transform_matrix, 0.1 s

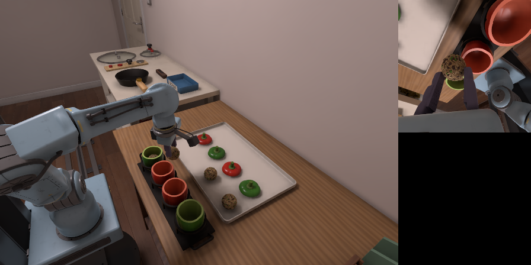R 395 -142 138, 6 6 -100, -70 -71 -8, 36. Camera 223 -631 587, 40 70 -59, 87 -50 0
matrix: 0.712 -0.700 0.058 0.395 -0.702 -0.709 0.062 -0.142 -0.003 -0.085 -0.996 0.138; gripper: 0.036

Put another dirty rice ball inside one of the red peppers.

matrix: 0.706 -0.704 0.078 0.361 -0.708 -0.701 0.081 -0.148 -0.002 -0.112 -0.994 0.136; gripper: 0.032
